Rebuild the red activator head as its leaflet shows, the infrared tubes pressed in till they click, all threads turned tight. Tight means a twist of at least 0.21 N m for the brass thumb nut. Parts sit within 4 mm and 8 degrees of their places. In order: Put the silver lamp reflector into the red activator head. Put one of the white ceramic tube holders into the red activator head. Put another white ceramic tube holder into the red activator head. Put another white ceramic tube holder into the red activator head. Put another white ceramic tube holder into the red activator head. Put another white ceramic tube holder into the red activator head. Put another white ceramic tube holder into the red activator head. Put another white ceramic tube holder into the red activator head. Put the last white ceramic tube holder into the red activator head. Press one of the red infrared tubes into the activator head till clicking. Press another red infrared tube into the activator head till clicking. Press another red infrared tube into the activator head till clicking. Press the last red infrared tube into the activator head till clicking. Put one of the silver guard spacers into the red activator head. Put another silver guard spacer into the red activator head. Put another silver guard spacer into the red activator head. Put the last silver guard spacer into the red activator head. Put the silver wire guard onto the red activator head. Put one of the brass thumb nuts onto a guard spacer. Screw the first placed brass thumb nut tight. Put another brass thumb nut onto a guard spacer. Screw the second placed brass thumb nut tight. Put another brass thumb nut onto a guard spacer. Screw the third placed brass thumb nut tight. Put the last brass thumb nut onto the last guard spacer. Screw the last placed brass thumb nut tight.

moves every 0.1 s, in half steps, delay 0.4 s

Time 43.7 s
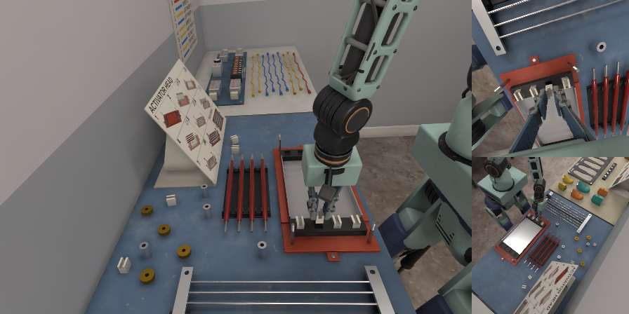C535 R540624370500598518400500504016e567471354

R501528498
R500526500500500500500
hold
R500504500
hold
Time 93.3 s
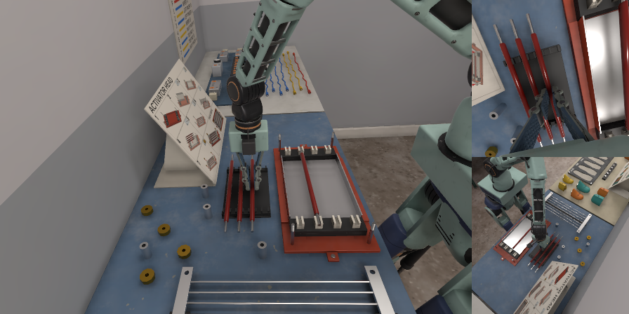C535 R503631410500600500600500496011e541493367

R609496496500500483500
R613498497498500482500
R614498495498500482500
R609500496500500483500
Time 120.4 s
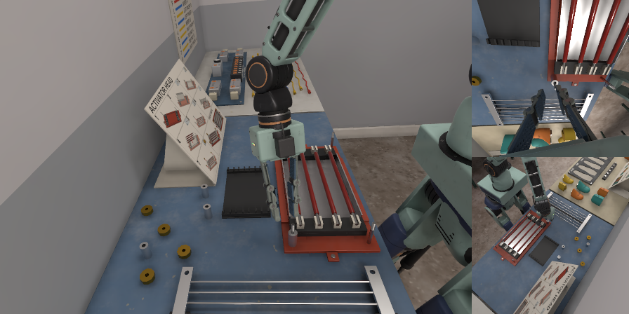C535 R517614366507595471596502529028e559475367

R402504547518472509500
R404510548517472511500
R417528542515476510500
R433544534513482510500
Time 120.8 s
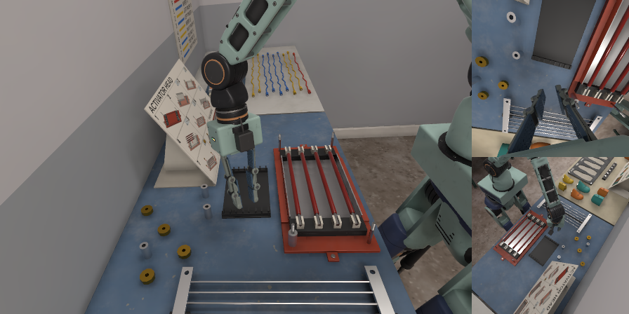C535 R496613377506599485587502549028e551482365

R458546520508488507500
R484538507
R497522503501498503500
R500508500
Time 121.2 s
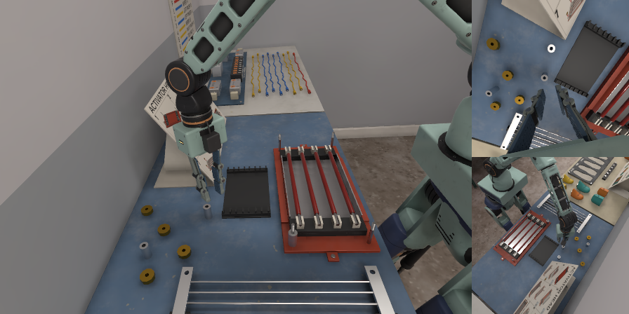C535 R475619387502600499575500566028e540495365

hold
hold
R500516500500502500500
R500532500502502501500
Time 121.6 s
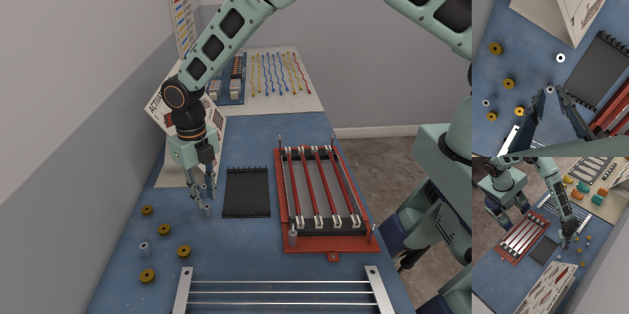C535 R473624388500600500573500568028e537498365

R500538500
R500532500
R500522500
hold
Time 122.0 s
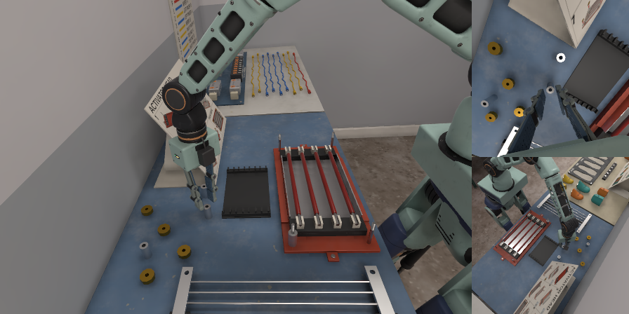C535 R473627388500600500574500568028e536500365

hold
R499500502500500500482
R499500502
hold
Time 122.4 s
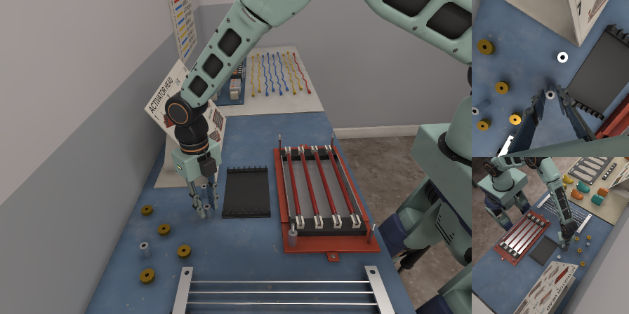C535 R473632388500600501574500568028e534503365

hold
hold
hold
hold
hold
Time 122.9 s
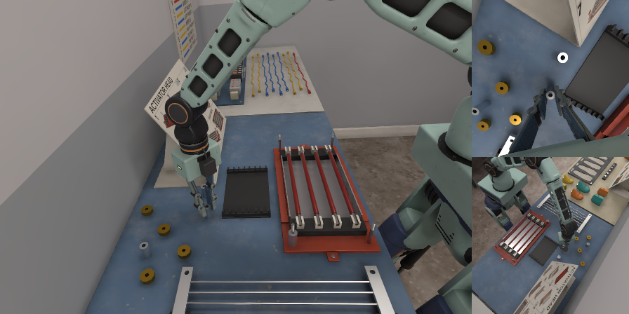C535 R473632388500600501574500568018e534503365

R500482500
R502462501
R506436502500502500500
R514420508
R531414521498504499500
R551422535498508499500
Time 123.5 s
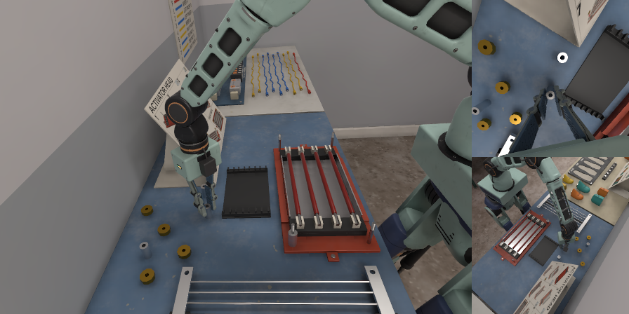C535 R473629389500600501573500568018e536500365

R569450549501512498500e546450509
R581478556501512498500e541460512
R586496560499512497500
R587500562501514498500
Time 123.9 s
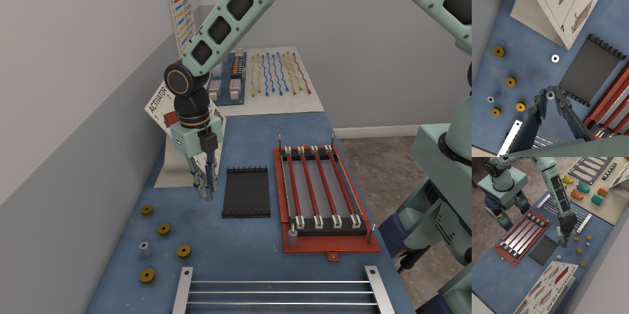C535 R477615391499600500575500566018e542491365

R589500563501514498500
R590498561501514498500
R588500560500514500500
R588500560500514500500
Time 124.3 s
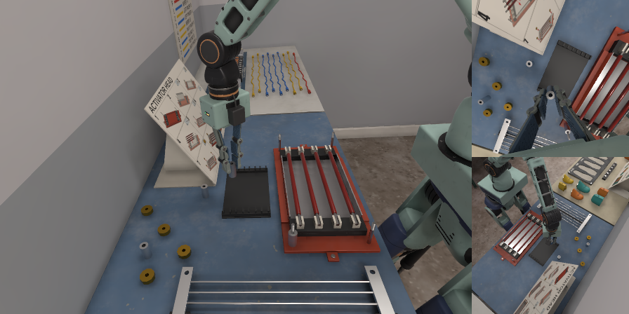C535 R496608404499600500581501558018e554479370

R588500560501514498500
R587500562501514498500
R587500562501514498500
R589500563501514498500
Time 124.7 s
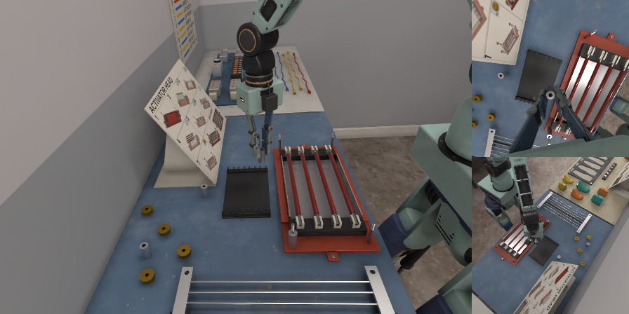C535 R516608417499600500587501549018e562474377

R590500561501514498500
R588500560500514500500
R589500563500514500500
R588500560501514498500
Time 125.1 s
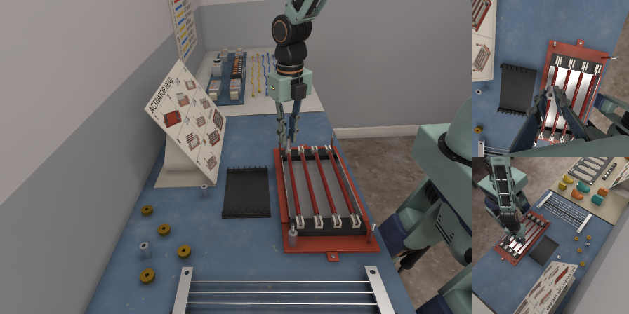C535 R533608429499600500591501541018e567472382

R583500556501514498500
R576504553501512498500
R554508538501508498500
R534512524501506498500
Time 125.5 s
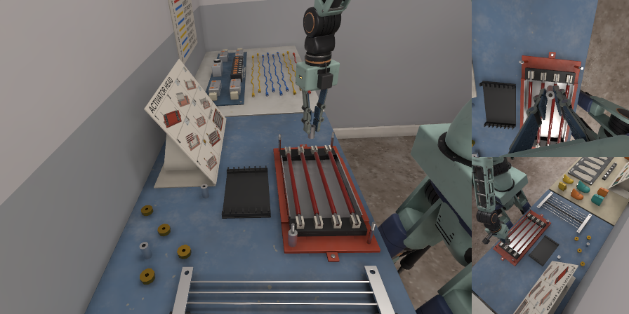C535 R555608444499600500595501530018e575470392

R515508510
hold
hold
hold
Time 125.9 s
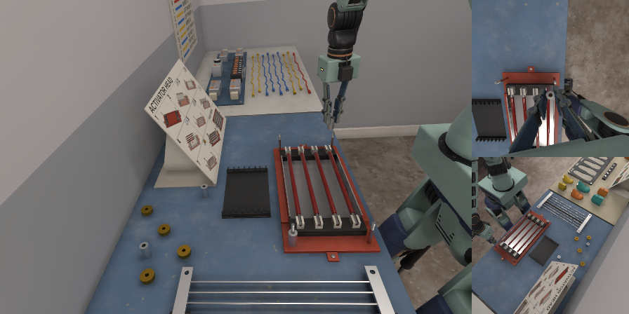C535 R569609454500600500598500522018e577472399

R502510501500498500500
R504518501
R502522501
R500520500499500502500
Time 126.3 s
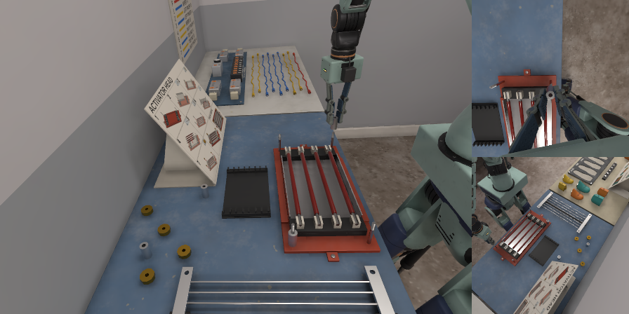C535 R570610455500600500598500521018e577472399

R500512500
hold
R500500500
hold
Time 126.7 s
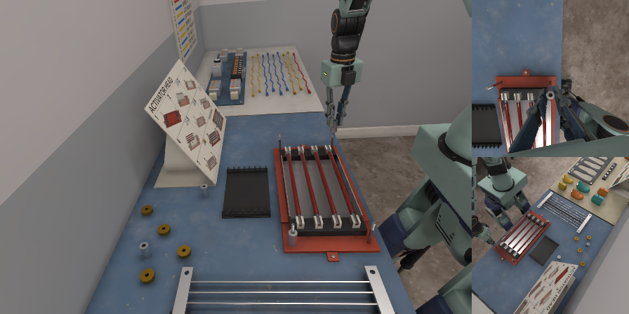C535 R571613455500600500597500522018e576474402

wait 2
R500516500
R500534500
R499550502
R500558500
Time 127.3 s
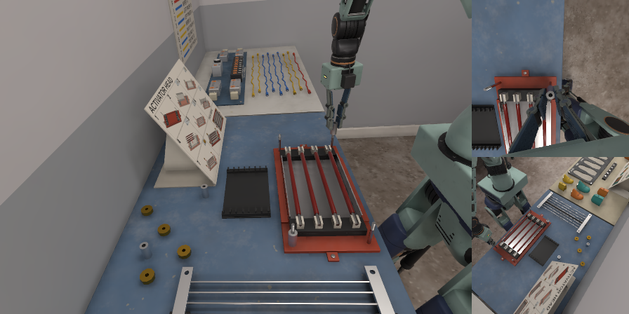C535 R571615455500600500597500522018e576474403

R500552500
R500540500
R500520500
hold
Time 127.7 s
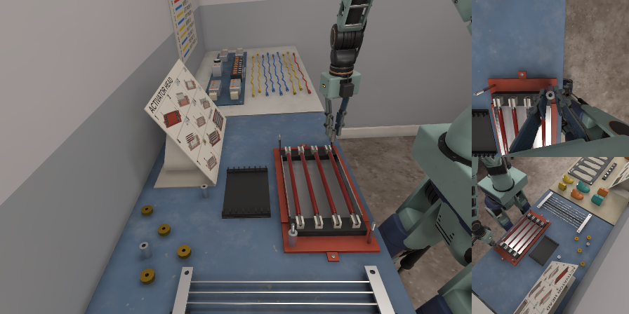C535 R571623455500600500597500522018e574478407

hold
R500502500500500500510
hold
hold
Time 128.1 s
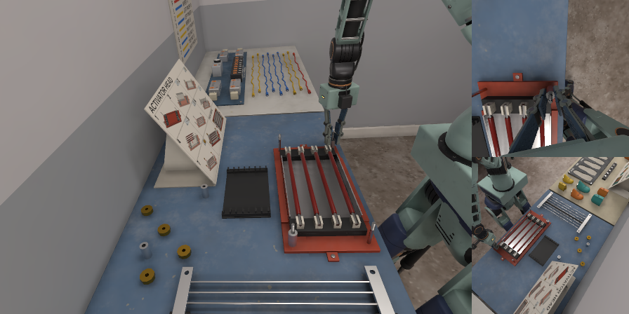C535 R571630455500600500597500522018e572483413

hold
R500496500
R500484500
R500466500
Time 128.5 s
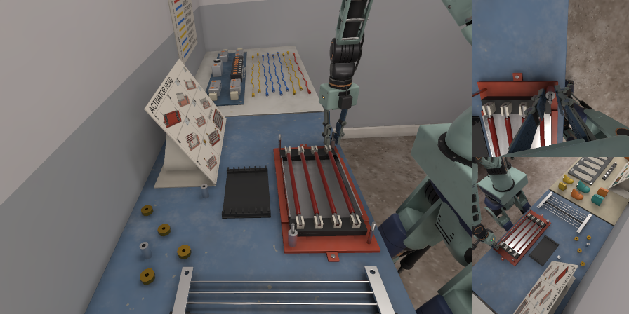C535 R571630455499600500597500522028e573483414

R498440499
R491426494
R459442479
R426468464
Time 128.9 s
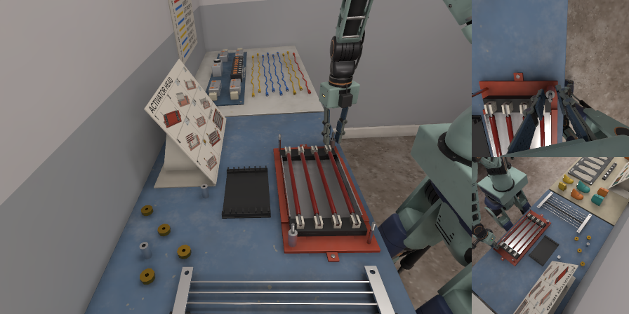C535 R571626455499600500597501522028e573480411

R407486457
R405496456
R405500456
R404500454e456512459
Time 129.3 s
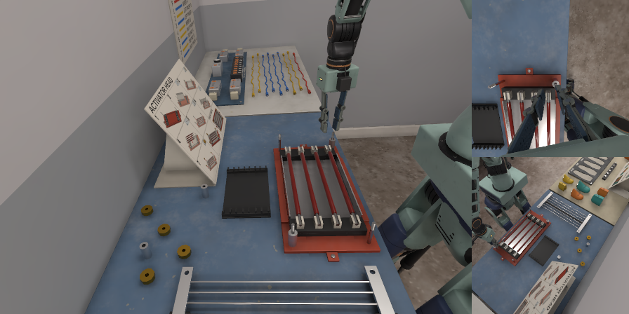C535 R562614451499600500597501522028e573474399

R404500454e458514460
R406500454
R405500456
R405500456
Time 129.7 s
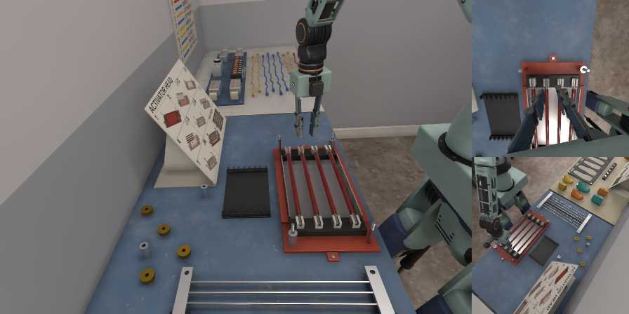C535 R541614442500600500597500522028e564476390

R406500454
R407500457
R404500456
R405500456
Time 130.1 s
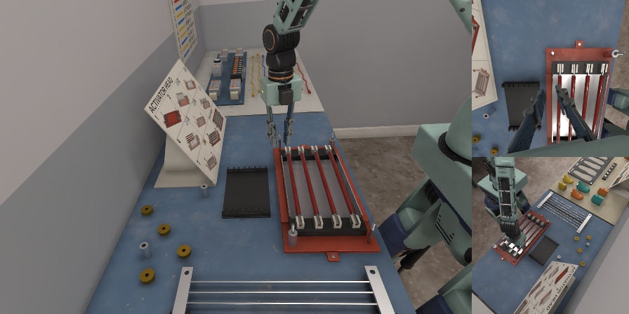C535 R520614432500600500598500522028e556480382

R404500454
R406500454
R405502456
R409508458
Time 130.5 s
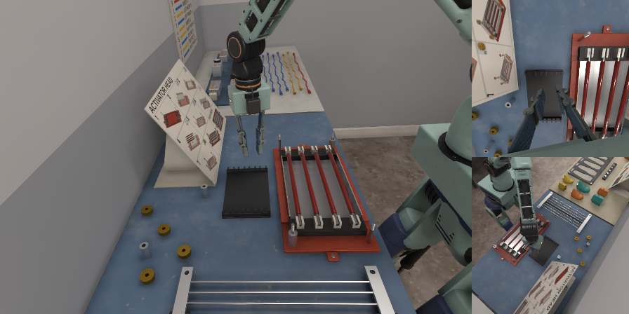C535 R500613422500600500598500522028e548486376

R420528462
R436544471
R462546483
R485536494
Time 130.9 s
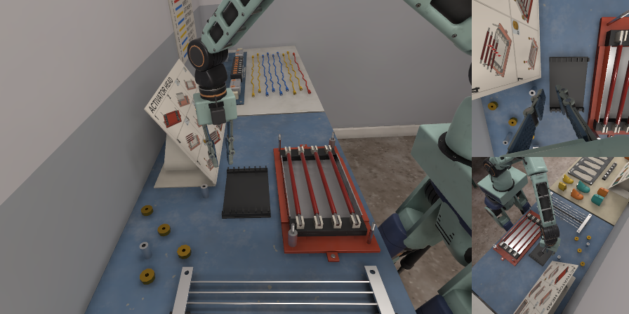C535 R482614414500600500598500522028e541493372

R498520499
hold
hold
hold
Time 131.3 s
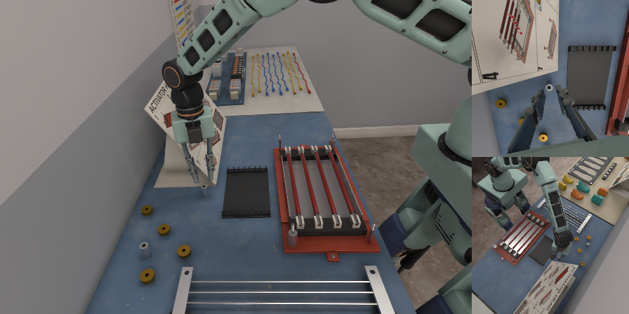C535 R470622408500600500598500522028e534504370

R499516504
R496532505501498498500
R497540503
R499536502500500500500
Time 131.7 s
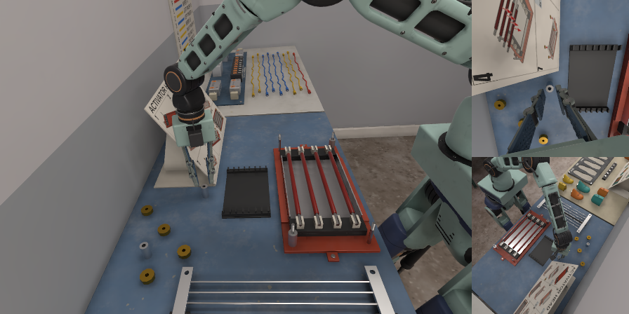C535 R470624408499600500597501522028e533505371

R502522501
hold
hold
R500500500500500500482
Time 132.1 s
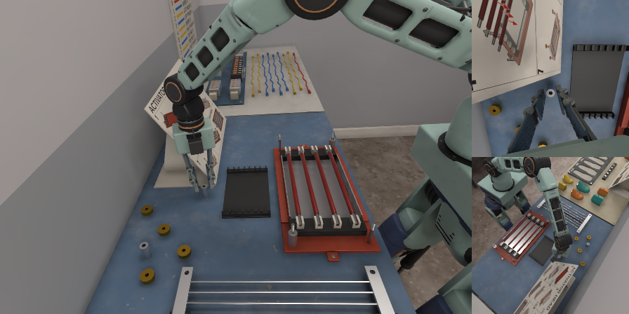C535 R470631409500600500597500523028e531510372

R500500500
hold
hold
hold
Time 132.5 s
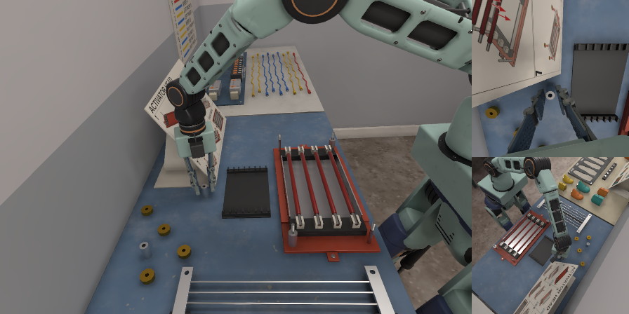C535 R470632409500600500597500523028e531511372

hold
hold
hold
R500484500
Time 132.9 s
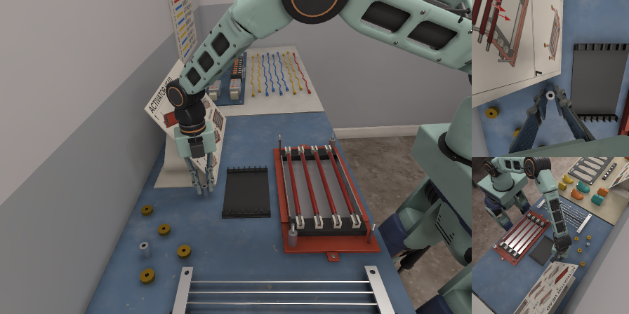C535 R470632409500600500597500523018e530511372

R500464500
R503440503
R510426508
R524418520
R539420532
R559446547e534452511
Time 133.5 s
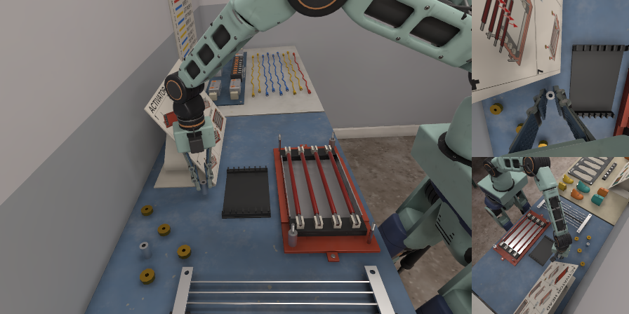C535 R470627409500600500597500523018e532508372

R572474558
R576490564
R579496566
R579500566
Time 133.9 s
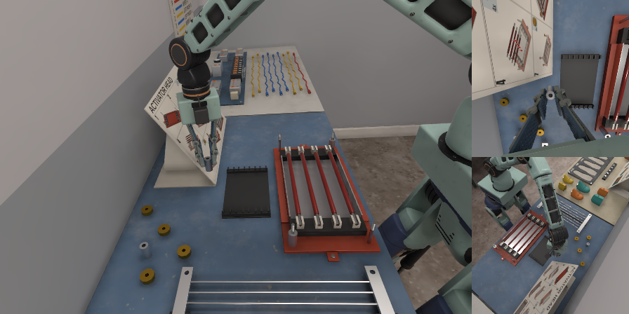C535 R478609416499600500597500523018e540494372

R578500565
R579500566
R580500564
R578498563
